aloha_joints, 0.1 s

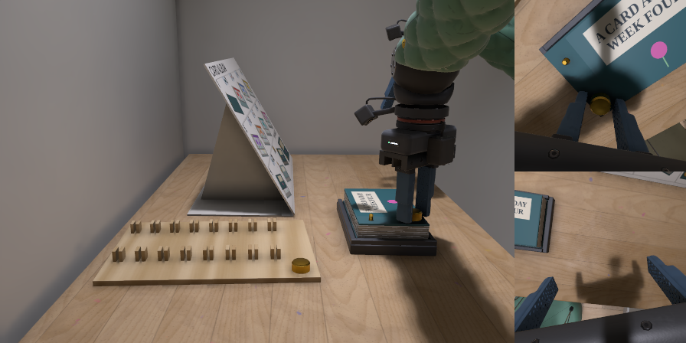R joints -13 10 -1 135 7 -101 166, 506 -281 963, 34 -3 -94, 34 -93 15, 110. L joints 70 26 -114 109 60 -68 -137, 548 -6 861, -1 0 -100, -77 -64 0, 32. Torso joints 914. Base. Camera 732 635 1092, 6 -96 -26, -100 -6 -1
[1.229, 0.453, -1.987, 1.910, 1.055, -1.179, -2.391, 0.29, -0.230, 0.181, -0.015, 2.355, 0.115, -1.765, 2.894, 1.00, 0.914, 0.000, 0.000, 0.000]

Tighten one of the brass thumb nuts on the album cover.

[1.198, 0.462, -1.951, 1.910, 1.035, -1.211, -2.202, 0.29, -0.230, 0.180, -0.015, 2.355, 0.115, -1.765, 2.894, 1.00, 0.914, 0.000, 0.000, 0.000]
